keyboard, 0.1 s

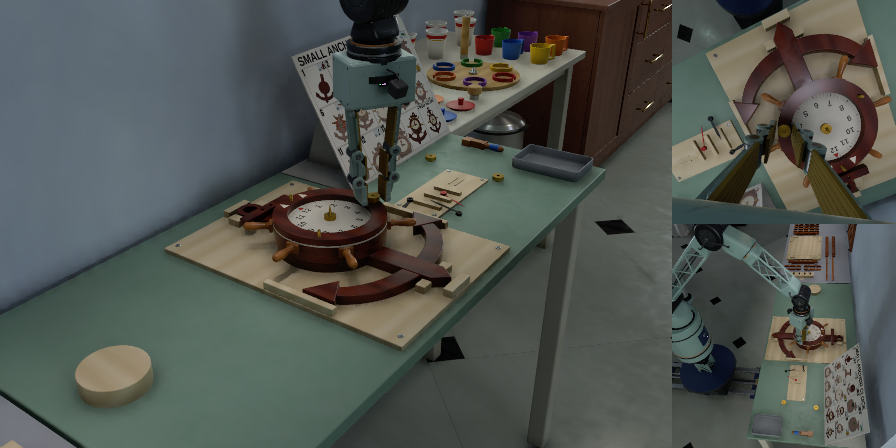R 57 565 1217, 0 100 0, -93 0 -36, 31. Base. Camera 657, -1 46 89, 100 1 0

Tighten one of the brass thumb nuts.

> q9
